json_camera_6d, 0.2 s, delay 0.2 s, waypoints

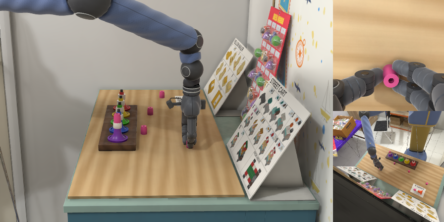R 83 106 1798, -1 93 36, -4 -36 93, 10, tips 0 -18 175, 15 15 177, -15 16 178. Base. Camera 695, 1 -95 -31
{"arm": {"position": [0.083, 0.106, 1.798], "rotation": [-0.999, 0.006, -0.042, -0.042, -0.359, 0.932], "gripper": 0.010, "thumb": [0.000, -0.018, 0.175], "index": [0.015, 0.015, 0.177], "middle": [-0.015, 0.016, 0.178]}, "base": [0.000, 0.000, 0.000]}

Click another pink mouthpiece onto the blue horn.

{"arm": {"position": [0.078, 0.091, 1.793], "rotation": [-0.999, 0.006, -0.042, -0.041, -0.366, 0.930], "gripper": 0.000, "thumb": [0.000, 0.003, 0.166], "index": [0.015, -0.002, 0.170], "middle": [-0.015, -0.003, 0.170]}, "base": [0.000, 0.001, 0.000]}
